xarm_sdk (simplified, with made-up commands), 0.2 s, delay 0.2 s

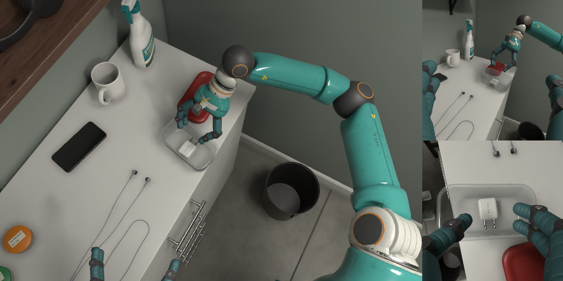R 541 -304 104, 22 49 -84, 97 -20 14, 49, tips 0 -34 145, 12 32 146, -12 33 146. L 461 36 251, 36 -93 -7, -93 -37 7, 126, tips 0 75 145, 12 -74 147, -12 -74 147. Camera 319 23 962, 18 -35 -92, -87 -49 2
right.set_servo_cartesian([541.2, -304.2, 104.1, 170.7, -31.6, 83.5])
right.set_gripper_position(330)
right.move_thumb(0.0, -33.6, 145.2)
right.move_index(11.5, 32.3, 146.3)
right.move_middle(-11.5, 32.6, 146.4)
left.set_servo_cartesian([460.6, 36.2, 250.7, 134.9, -84.2, -23.5])
left.set_gripper_position(850)
left.move_thumb(0.0, 75.2, 145.4)
left.move_index(11.5, -74.1, 146.5)
left.move_middle(-11.5, -74.1, 146.5)

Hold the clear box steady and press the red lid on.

right.set_servo_cartesian([541.1, -304.2, 104.3, 170.7, -31.5, 83.5])
right.set_gripper_position(332)
right.move_thumb(0.0, -33.8, 145.2)
right.move_index(11.5, 32.7, 146.4)
right.move_middle(-11.5, 32.4, 146.4)
left.set_servo_cartesian([460.6, 36.4, 251.4, 134.5, -84.3, -23.2])
